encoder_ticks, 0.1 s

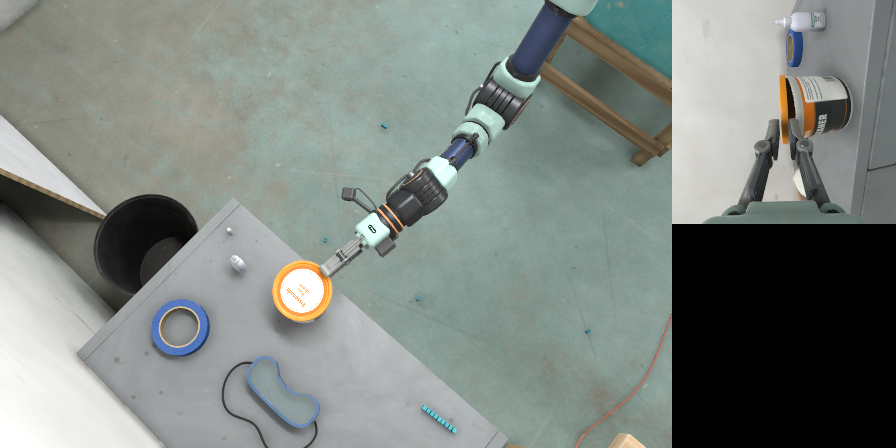R joints -3 15 95 -24 -33 -67, 648 -21 108, 96 -18 -19, -19 4 -98, 12. Torso joints 279. Base. Camera 840 165 1230, -23 -20 -95, -66 75 0
2017,2215,3125,1772,1669,1289,12,279,0,0,2048

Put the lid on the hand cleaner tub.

2016,2214,3128,1773,1666,1287,23,279,0,0,2048
